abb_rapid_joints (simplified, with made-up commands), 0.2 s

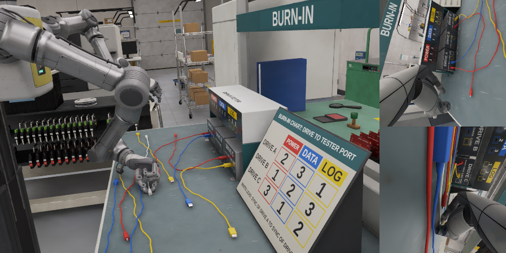R joints 67 6 -135 99 46 -114 114, 443 -151 12, 7 -88 -48, 100 5 5, 1, tips 16 35 136, 18 57 135, 7 47 72, -11 44 64. L joints 68 92 -120 127 -20 -43 74, 509 425 208, 35 46 -82, -80 60 0, 11, tips 15 -31 134, 17 -70 135, 7 -47 80, -11 -44 71. Torso joints 907. Base. Camera 459 -1195 523, 12 95 -28, 99 -15 -7
T_ROB_R: MoveAbsJ [67.2,6.0,-135.3,98.9,45.6,-114.5,114.1], v10, fine, tool0;
T_ROB_R: g_MoveTo 1.1;
T_ROB_R: Set_thumb [15.8,34.9,135.7];
T_ROB_R: Set_index [17.7,57.1,135.2];
T_ROB_R: Set_middle [7.0,47.3,72.5];
T_ROB_R: Set_ring [-10.8,43.8,64.3];
T_ROB_L: MoveAbsJ [67.7,92.4,-120.2,127.4,-19.8,-43.0,74.0], v10, fine, tool0;
T_ROB_L: g_MoveTo 11.2;
T_ROB_L: Set_thumb [15.3,-31.0,134.4];
T_ROB_L: Set_index [16.7,-69.8,135.3];
T_ROB_L: Set_middle [6.6,-47.0,80.1];
T_ROB_L: Set_ring [-10.7,-43.5,71.0];
Set_torso [906.8];
Set_base [0.0,0.0,0.0];

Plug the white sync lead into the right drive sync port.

T_ROB_R: MoveAbsJ [67.3,6.4,-135.2,99.4,45.2,-114.7,114.7], v10, fine, tool0;
T_ROB_R: g_MoveTo 0.0;
T_ROB_R: Set_thumb [18.8,64.9,124.7];
T_ROB_R: Set_index [21.7,36.1,125.2];
T_ROB_R: Set_middle [7.0,47.3,69.5];
T_ROB_R: Set_ring [-10.8,44.8,61.3];
T_ROB_L: MoveAbsJ [67.8,92.4,-120.2,127.4,-19.7,-42.9,73.9], v10, fine, tool0;
T_ROB_L: g_MoveTo 11.0;
T_ROB_L: Set_thumb [15.6,-31.0,134.4];
T_ROB_L: Set_index [16.5,-70.3,135.3];
T_ROB_L: Set_middle [6.3,-47.2,79.5];
T_ROB_L: Set_ring [-10.6,-43.3,70.2];
